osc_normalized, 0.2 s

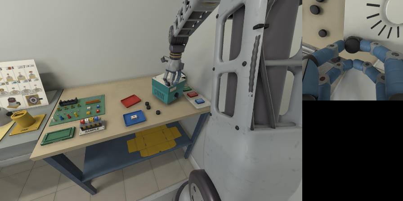R 823 -142 170, 0 0 -100, 46 -89 0, 22, tips 19 -19 146, 18 19 146, -18 6 142, -18 -5 142. Base. Head -19 39. Camera 321 162 503, 74 -26 -63, -33 -94 0

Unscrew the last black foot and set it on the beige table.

[0.037, -0.038, 0.000, 0.001, -0.001, 0.701, 0.90, 0.000, 0.000, 0.000, 0.000, 0.000, 0.000, 0.000, 0.000, 0.000, 0.000, 0.000, 0.000, 0.000, 0.000, 0.000, 0.000, 0.000]
